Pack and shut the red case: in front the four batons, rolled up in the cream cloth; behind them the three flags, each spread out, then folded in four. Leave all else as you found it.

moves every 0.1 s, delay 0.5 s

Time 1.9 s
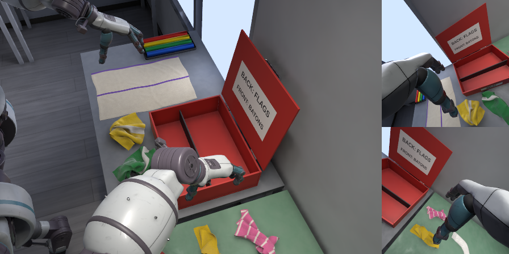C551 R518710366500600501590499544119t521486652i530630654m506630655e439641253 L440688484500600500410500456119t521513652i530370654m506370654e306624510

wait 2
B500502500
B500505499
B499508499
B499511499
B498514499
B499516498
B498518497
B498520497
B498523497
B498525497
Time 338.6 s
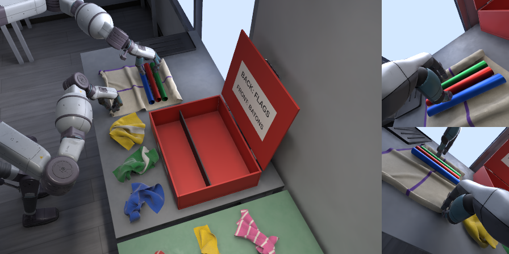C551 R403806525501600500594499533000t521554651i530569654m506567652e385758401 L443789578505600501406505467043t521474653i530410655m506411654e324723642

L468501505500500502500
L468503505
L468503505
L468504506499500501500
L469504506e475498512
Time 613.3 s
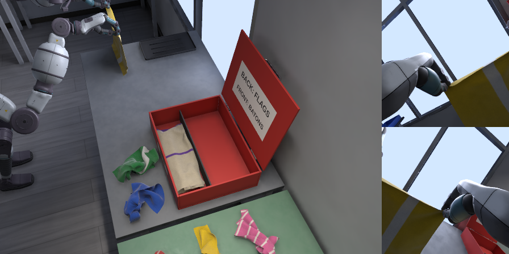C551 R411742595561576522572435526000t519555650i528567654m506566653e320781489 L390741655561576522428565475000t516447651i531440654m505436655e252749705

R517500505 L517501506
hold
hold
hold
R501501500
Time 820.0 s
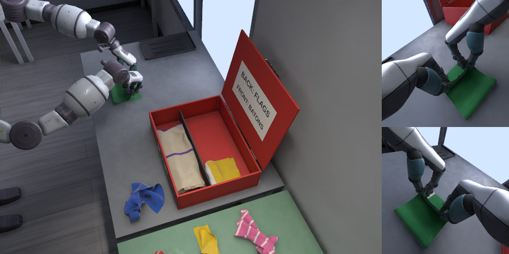C551 R424801550476597506574514565000t521546654i530565656m506564655e340759448 L415800575485597480401486505000t520452654i530435656m506437656e288720611

R510507503495500505500 L509507504501500508500
R511508505494499507500 L512509503500500509500
R510509503495500506500 L510509504500500508500
R508506503495500505500 L507507502501501507500
R505503502496500503500 L505503502501500505500
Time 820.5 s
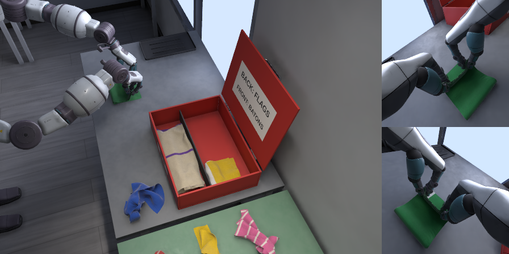C551 R425801550475597506575516565000t521546654i530565656m506563655e340758449 L416800576484597480401485504000t520452654i530434656m506437656e289720610

R503500501 L503500501501500503500
R501501499499500500500
hold
hold
hold
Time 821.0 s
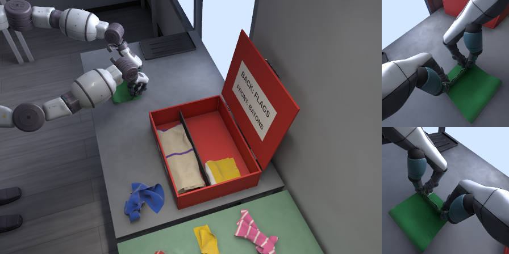C551 R429804552465594498572529563000t521546654i530565656m506563655e341747464 L420803577471594480404472505000t520452654i530434656m506437656e299724595

Rt501512497i500491497m500497498 Lt502488496i499509497m500504497
Rt501505498i500498499m500503499 Lt501496498i499502499m500498498
Rt500498499i500507500m500510500 Lt501504499i500491500m500490498
R500500500t500495499i500507498m500511499 Lt501507499i500489500m500488499
Rt500493500i500511499 Lt501508500i500488500
Rt500496500i500506500m500504500 Lt500505500i500497499m500496500
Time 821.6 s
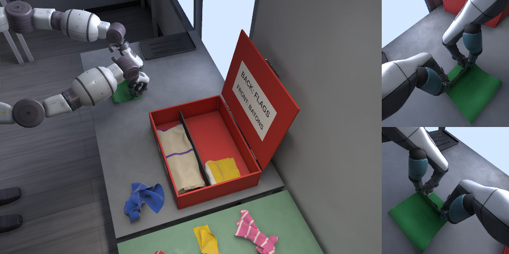C551 R429805551465594497572529563000t521546654i530565656m506563655e341747465 L420803577470594481404471505000t520452654i530434656m506437656e300724594

hold
hold
hold
hold
R502500501501500499500 L502500500500500499500
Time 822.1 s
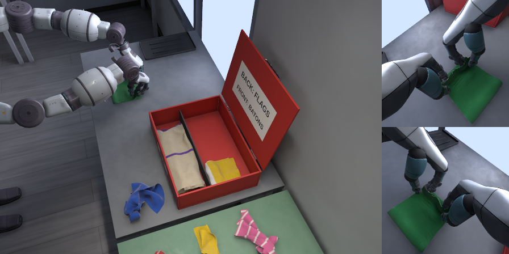C551 R429805551465594497572529563014t521541653i530576655m506575654e341747465 L420803577470594481404471505015t522459653i530423655m506424654e300724594

R506500502502500498500 L505500502500500497500
R510500502503500496500 L509500504500500495500
R512500503504500495500 L511501506499500494500
R513500503505500495500 L513501506499500493500
R514500503505500494500 L513501506499500492500
R515500503505500494500 L513500506500500492500
R514499502505500494500 L512499508500500492500
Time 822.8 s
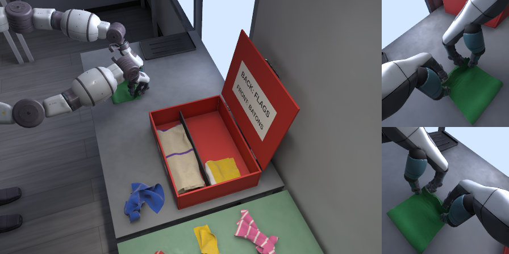C551 R430805552466594498573527563014t522541653i530576655m506576654e341747465 L421803577473594481404473505014t521460653i530424655m506425654e300724594

R512494501504500495500 L511494507500500493500
R509487500503500496500 L507487507500500495500
R502479497e504497486 L500479503e494486514
R493474493500500500500 L490473501500500500500e488479524
R489477492 L487477498
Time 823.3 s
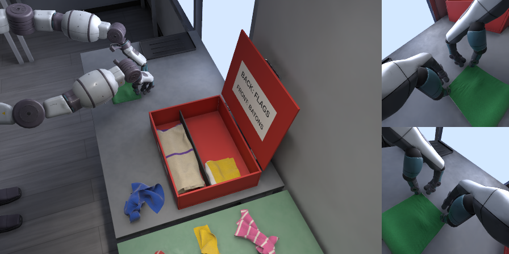C551 R438805553475597506574515565014t522541653i530576655m506576654e341747465 L428803581484597480401485505014t521460653i530424655m506425654e299727593

R492488496 L491487499
R498498499500500501500
R501502500
hold
R498499500t500498500i500501500m500502500 L498498501t500502500i500498500m500498500
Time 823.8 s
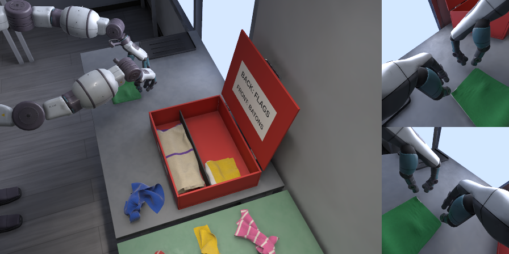C551 R439796552480597509575510565014t522541653i530576655m506576654e343747458 L428795583490598480401490505014t521460653i530424655m506425654e296721601

R487494500498503500500t500494500i500505500m500505500 L486489510501499498500t500506500i500494500m500494500
R476491499497506499500t500491500i500508500m500508500 L473480519503498495500t500507500i500493500m500493500
R468490500496507498500t500490500i500510500m500510500 L462475524503497493500
R465491502496507498500t500492500i500508500m500508500 L456476520503498493500e450474554
R465494502496507499500 L455478516503498493500e452474547
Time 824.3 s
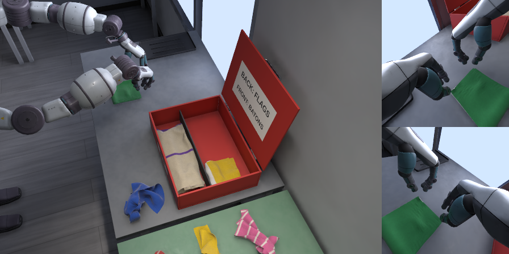C551 R438794552479597509575510565014t522541653i530576655m506576654e343747457 L427793582489597480401490505015t521460653i530424655m506424654e295720603

R467497502496507500500 L455480513503498493500
R468500503496507500500 L455482511503498493500
R467502504496507499500 L453482510503498494500
R467504504496507499500e496509494 L452482508503498494500e450488529
R468507504495507499500e496508497 L452483507503498494500e450491526
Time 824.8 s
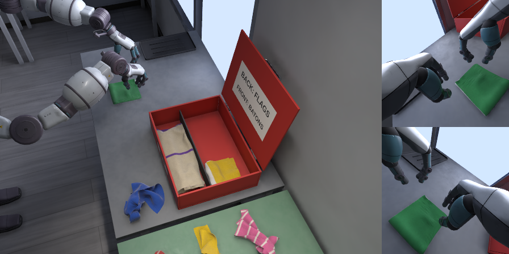C551 R425790552482598505581511557038t521529653i530587655m506587654e341755446 L412784591499599485400500501029t521467653i530417655m506417654e274709627

R470511504495507499500e495509500 L452484505503498493500e450495524
R472518505495507499500e493512503 L452486504503498494500e449500521
R479523505496507499500e493512504 L452485503503498494500e449501518
R486526504496507499500 L452485502503498494500e449502516
R493524501 L451486500503498494500e448504514
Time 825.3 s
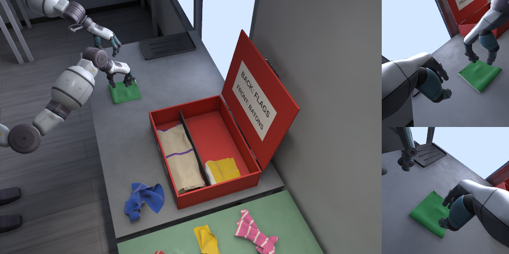C551 R409791553485599501588513545040t521528653i530588655m506588654e339761442 L389774596513599491401512498029t521467653i530417655m506417654e249702643

R497517500 L451487498503498493500e449505511
R500510499 L451488496503498493500e450504509
R500507500 L454489494503498494500
R500503500 L470493496
hold
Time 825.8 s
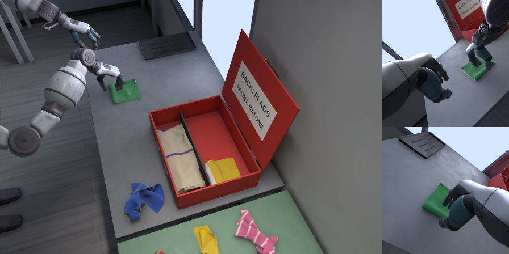C551 R398801555487599496593514533040t521528653i530588655m506588654e335766444 L365766598525597497403525495029t521467653i530417655m506417654e223703652

L500501500500500501500
hold
L501500500
R500500500
R500501500
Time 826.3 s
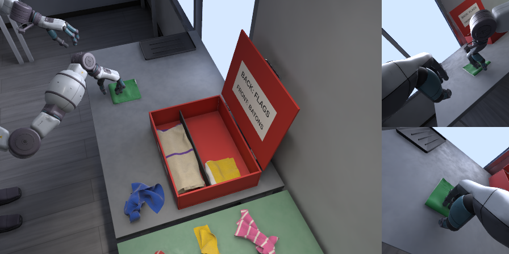C551 R397805555487599496594513533040t521528653i530588655m506588654e335768443 L345761596535594503407535493029t521467653i530417655m506417654e205705655

R500502500
hold
hold
hold
R500501500
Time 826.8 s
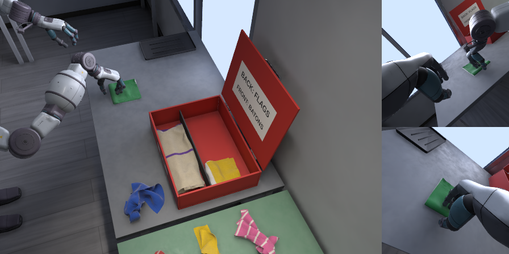C551 R398805555487599496594514533040t521528653i530588655m506588654e335768444 L345761596534594503406534493029t521467653i530417655m506417654e205705655

R500502500
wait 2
R497502499
R494502498i500501500
R489501496
R485501494
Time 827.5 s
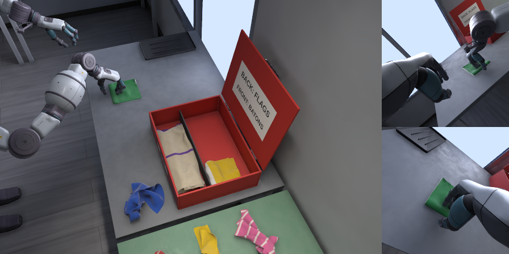C551 R398806555487599496594513533040t521528653i530588655m506588654e335768443 L345761596534594503406534494029t521467653i530417655m506417654e205705655

R480502493
R478502492
R475502492e495505487
R474502491
R474502490
R474502491
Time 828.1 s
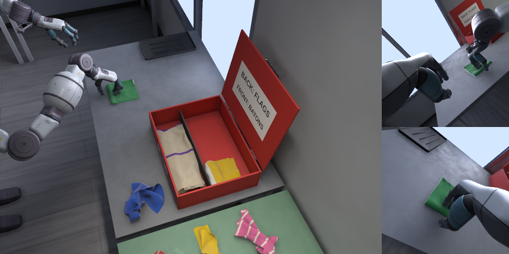C551 R393806553488599496594513533040t521528653i530589655m506588654e334771440 L345761596534594503406534494029t521467653i530417655m506417654e205705655

R475502491500500500500
R476503492501500497500
R477504492502500492500
R478506492504500487500e490512476
R479507492506500484500i500499499e487513474
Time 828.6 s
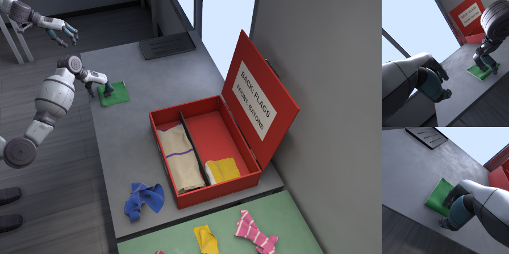C551 R381806549488599496594513533040t521528653i530589655m506588654e331774433 L345761596534594503406534494029t521467653i530417655m506417654e206705655

R480508493506500482500e485514475
R482508494506500482500e483514477
R484508495506500482500e483514479
R486507496506500484500i500500501e485513482
R488507497505500487500
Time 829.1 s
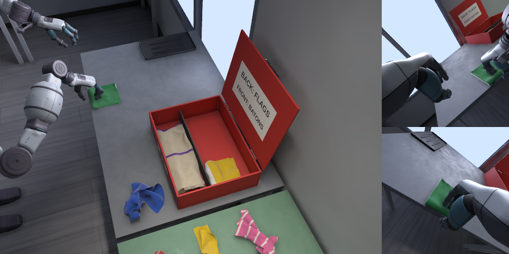C551 R370807545502600501594498533041t521528653i530589655m506588654e326780423 L345761596534594502406534494029t521467653i530417655m506417654e205705655

R491506497504500490500m500498500
R492505497503500492500
R495503498504500489500m500497500
R497501499505500486500t500501500i500498500m500499500
R500501500506500484500t500503500e490507492
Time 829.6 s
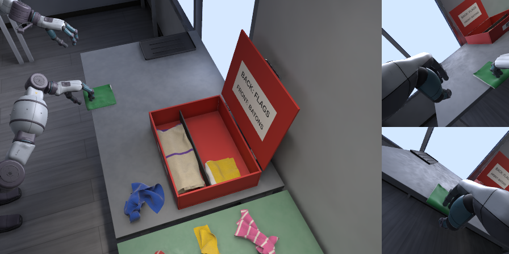C551 R363810543532594511589467531041t521528653i530588654m506590654e318787413 L345761596534594503406534494029t521467653i530417655m506417654e205705655

R501503500506500483500t500506499i500495499m500499499
R503503500506500483500t500502500i500498500m500497500
R502504501506500483500i500499500m500499500e489508496
R502503501506500483500t500503500i500498500m500499500e491507498
R502504502506500483500t500501500m500498500
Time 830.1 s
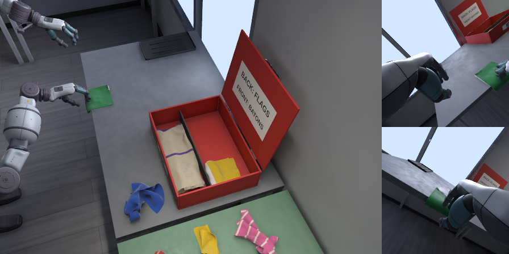C551 R361811542549585517580448528039t521528653i530587655m506588654e313791409 L345761596534594503406534494029t521467653i530417655m506417654e205705655

R503504501506500483500t500503500i500497500m500496500
R502503501506500484500t500503500i500497500m500496500e494506503
R503501501504500489500i500497500m500496500
Rt500503500i500496500m500496500
R502499501t500503500m500496500
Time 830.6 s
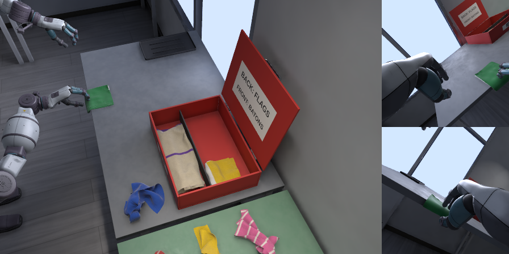C551 R363811542571566525562424522032t522533653i530583654m506586654e308794407 L345761596534594503406534494029t521467653i530417655m506417654e206705655

R502499500i500496500m500496500
R502498500t500503500i500497500m500496500
R502499500t500503500m500496500
R501499501t499503500
Rt500501500i500499500m499500500
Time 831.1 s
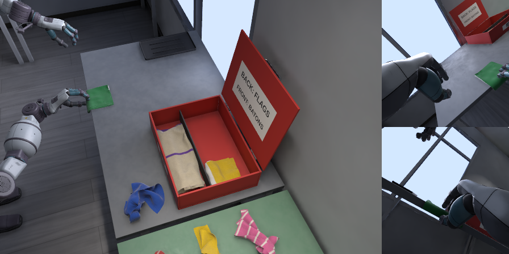C551 R365811543582550529547413517022t522536653i530578654m506580654e306796408 L345761596534594503406534494029t521467653i530417655m506417654e206705655

Rt500504499i500496499m500499499
Rt501508498i500493498m500497499
hold
hold
Rm500499500
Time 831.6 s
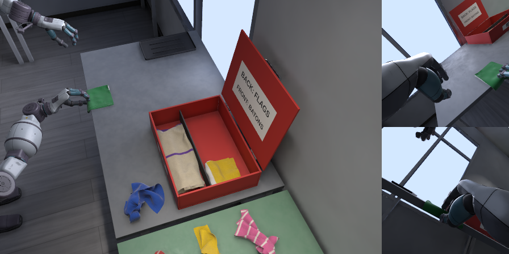C551 R365811543582550528547413517014t521540653i530575654m506574654e307796408 L345761596534594503406534494029t521467653i530417655m506417654e206705655

Ri500499500
R500501500
R500503500499500502500t499498501i500502501m500501501
R500505500499500504500t499494502i500506502m500503501
R500505500t499489502i500511502m500508501
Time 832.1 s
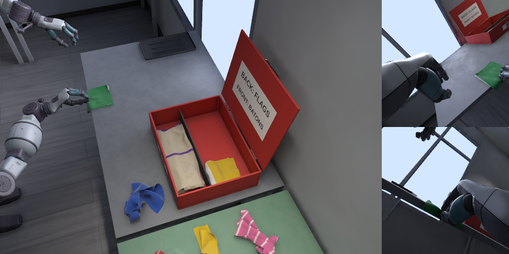C551 R365811544582550528547413517002t522548651i530568653m506571653e307796408 L345761596534594503406534494029t521467653i530417655m506417654e206705655

R500505499500500500500t500494501i500506501m500503500
R500505499t500494500i500506500m500505500
R499504500t500499500i500502500m500501500
R498505500500500499500t500496500i500505500m500504500
R499505500t500498500
R499505499t500495500i500506499m500505500
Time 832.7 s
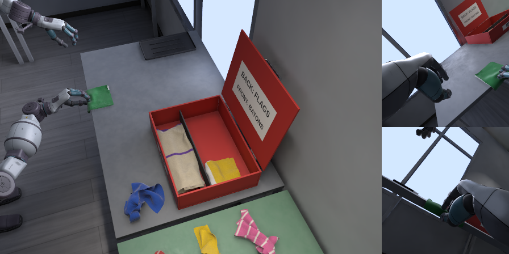C551 R365813543580552528550415517018t521539653i530577655m506577654e306796408 L345761596534594503406534494029t521467653i530417655m506417654e205705655

R499504500500500500500t500497500i500503499m500502500
R499505500501500499500t500495501i500505500m500505500
R499504500t500493500i500506500m500507499
Rt500492500i500506500m500509499
Ri500504500m500507500
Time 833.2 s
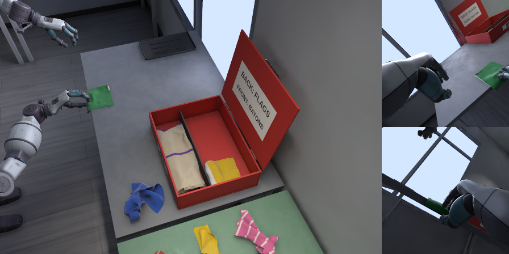C551 R365814543581551528548414517028t521535653i530584655m506584654e305797408 L345761596534594503406534494029t521467653i530417655m506417654e205705655

Ri500501500m500501500
R500500500i500499500m500497500
Rm500497500
hold
hold
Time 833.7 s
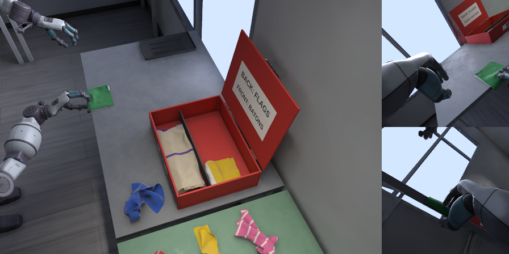C551 R364816543582550529547413516047t521526653i530592654m506594654e305798408 L345761596534594503406534494029t521467653i530417655m506417654e206705655

hold
R501502500
R502503501
R502503501e503498502
R502502501
R503502501m500499501
R504502501i500499501m500498501
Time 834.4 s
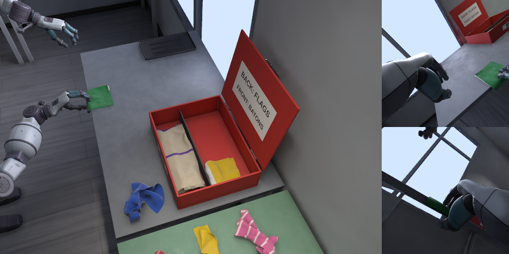C551 R364816543582550529547413516047t521525653i530591654m506592654e305798408 L345761596534594503406534494029t521467653i530417655m506417654e206705655

R506502502
R506502502i500498500
R505502502
Rm500497499
Ri500498500
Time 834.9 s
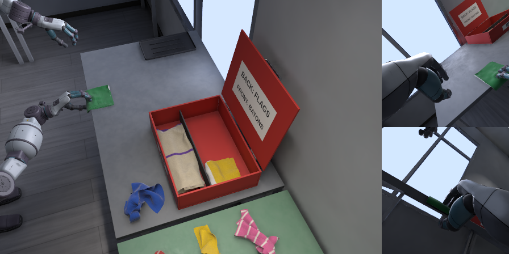C551 R365816543582550529547413516047t521525653i530592655m506593655e305797409 L345761596534594503406534494029t521467653i530417655m506417654e206705655

Ri500498500
Rm501497500
R501497500m500499500
R501487499t501504499i500496499m500498499
R502480499t500501500i500498500m500498500
R501479499t500504500i500496500m500495500e507493498
R501486500 L500500500
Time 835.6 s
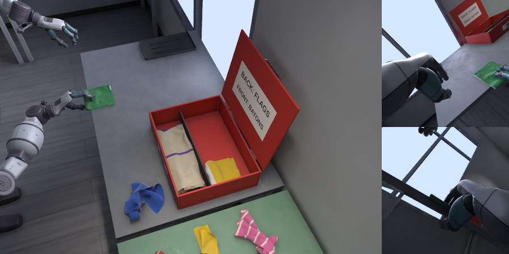C551 R367816544582550529547413516047t521525653i530592655m506592655e306797409 L345761596534594503406534494029t521467653i530417655m506417654e206705655

R500492500t500501500i500499500m500499500
Rt500504499i500497499m500499499
Rt500501500i500499500m500499500
Rt500503500i500497500m500496500
Rt500502501
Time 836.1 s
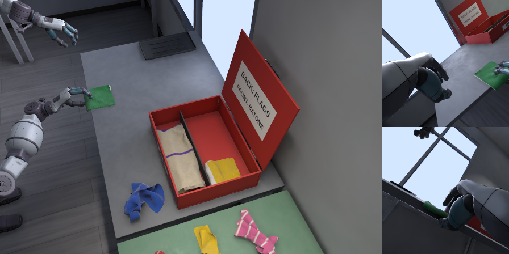C551 R368808544582550529547413516038t521529653i530587655m506587655e308795408 L345761596534594503406534494029t521467653i530417655m506417654e206705655

Rt500502500m500499500
R500501500t500499500m500499500
Rt500502500i500497500m500497500
R499501499t500501500i500499500m500499500
Rt500506499i500498499m500499499
R498502499t500502500i500498500m500498500
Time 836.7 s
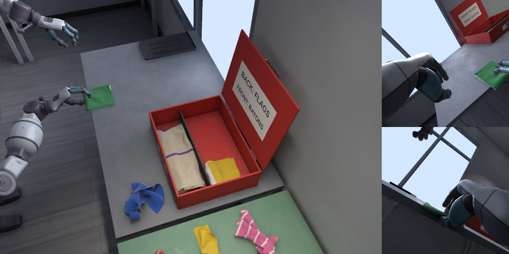C551 R367808544582550529547413516031t522532653i530583654m506584654e308795408 L345761596534594503406534494029t521467653i530417655m506417654e206705655

R498502500t500503500i500497500m500496500
R498503500t500502501
R498503500t500506500i500495500m500496500
R498504499t500504500i500497500m500496500
R498503499t500504500i500496500m500496500
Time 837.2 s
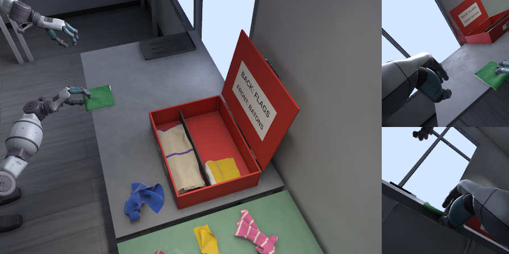C551 R367808543582550529547413516026t522535653i530581654m506582654e308795408 L345761596534594503406534494029t521467653i530417655m506417654e206705655

R499502499t500504500i500496500m500496500
R499502500m500496500
Rt499504500i500496500m500496500
Rt499504500i500496500m500496500
Rt500504500i500496500m500496500
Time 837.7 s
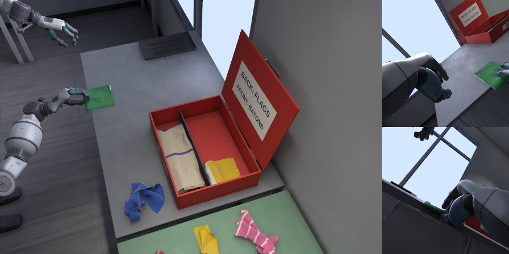C551 R366810543582550529547413516015t522540653i530576654m506576654e307795408 L345761596534594503406534494029t521467653i530417655m506417654e206705655

Rt500505500i500496500m500495500
Rt500505500i500495500m500495500
Rt500506500i500494500m500494500
Rt500502499i500493499m500499499
Rt500506498m500496498
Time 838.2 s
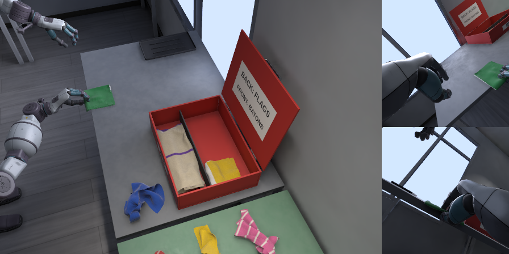C551 R366811543582550529547413516004t521546653i530570654m506570654e307796408 L345761596534594503406534494029t521467653i530417655m506417654e206705655

Rt501511497i500494498m500495498
Rt501515496i499492497m500493498
R501496500499500501500t501516495i499491496
R505484500498500503500m501493497
R509471500498500505500e513489499
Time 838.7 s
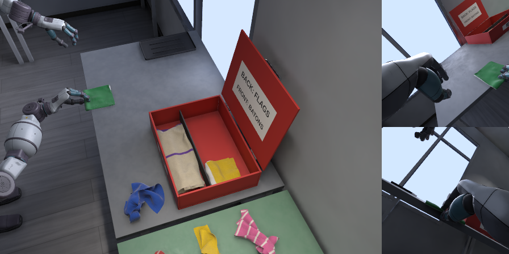C551 R366810543582550529547413516002t521545655i530567656m506568656e307796408 L345761596534594503406534494029t521467653i530417655m506417654e206705655

R512464501498500506500t501514496e517485500
R513464501498500507500e517484501
R514465502498500507500e516485502
R514465501498500506500i500490497e517484503
R513465501498500506500e517484503
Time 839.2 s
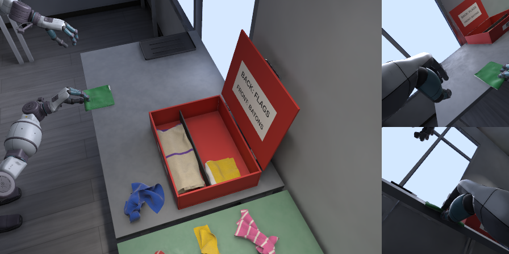C551 R367807543581552528549415518000t521548654i529567655m506565655e309794407 L345761596534594503406534494029t521467653i530417655m506417654e206705655

R513464500498500506500e517483504
R512464500498500506500e517483504
R511464499498500506500e517482505
R510464499498500506500e517481506
R509464498498500506500e517481506
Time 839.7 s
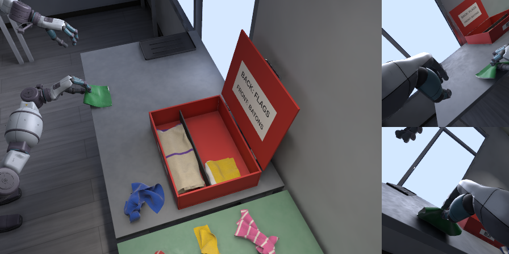C551 R373789544574562526558421520000t521548654i530567656m506565655e317786408 L345761596534594503406534494029t521467653i530417655m506417654e206705655

R508463498498500506500e517480507
R507463498497500506500e517480508
R506462498497500506500e516479509
R504464498498500506500e515480510
R503463498498500506500e515479510
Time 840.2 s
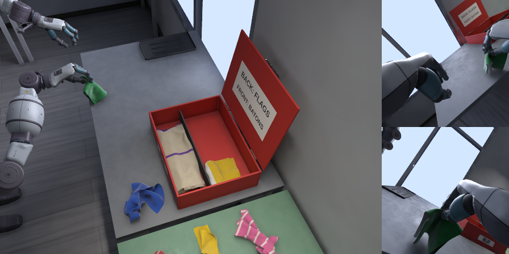C551 R379772543567570523566429523000t521548654i530567656m506565655e326777411 L346761596534594503406534494029t521467653i530417655m506417654e206705655

R503463498498500506500e515479511
R502462497498500506500e515478511
R501469497498500506500e512481510
R501482498
hold
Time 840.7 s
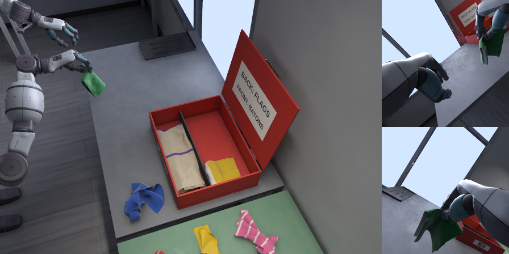C551 R381754542560578521573437525000t521548654i530567656m506565655e334767415 L346761596534594503406534494029t521467653i530417655m506417654e206705655

R500501500
hold
hold
R500500500
hold
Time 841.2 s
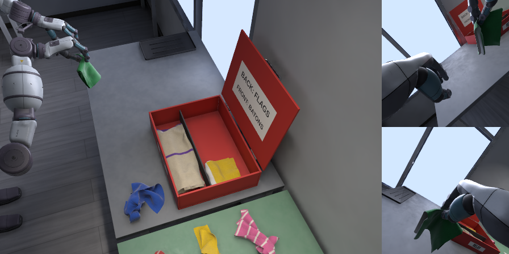C551 R382740541553583518578444527000t521548654i530567656m506565655e338759419 L345761596534594503406534494029t521467653i530417655m506417654e206705655

hold
hold
hold
hold
hold
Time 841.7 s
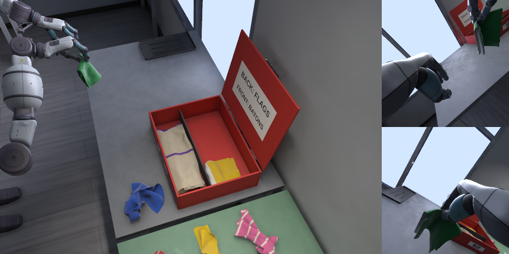C551 R382740541553583518578444527000t521548654i530567656m506565655e338759419 L345761596534594503406534494029t521467653i530417655m506417654e206705655

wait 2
B502497500
B504494500
B506490500
B508486500
B510482499
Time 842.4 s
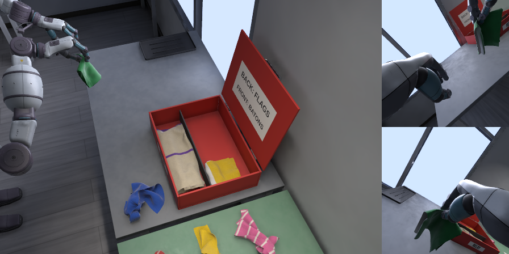C551 R382740541553583518578444527000t521548654i530567656m506565655e338759419 L345761596534594503406534494029t521467653i530417655m506417654e206705655

B512479499
B514476499
B516473500
B518470500
B520468500
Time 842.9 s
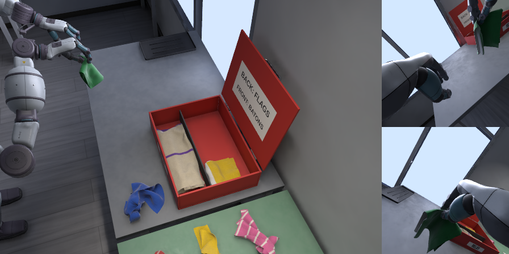C551 R386740537553583518578444527000t521548654i530567656m506565655e343759415 L350761592534594502406534494029t521467653i530417655m506417654e210705651

B521465499
B522463499
B522461499
B523460499
B524459499
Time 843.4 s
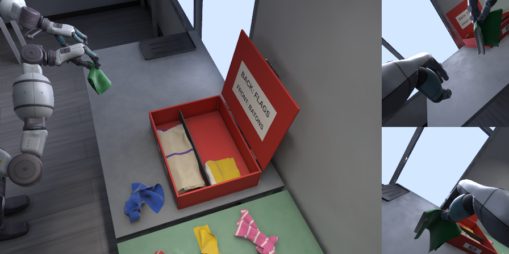C551 R399740526553583518578444527000t521548654i530567656m506565655e355759404 L363761582534594502406534494029t521467653i530417655m506417654e223705641

B525458499
B526458499
B526458499
B525458499
B524458500
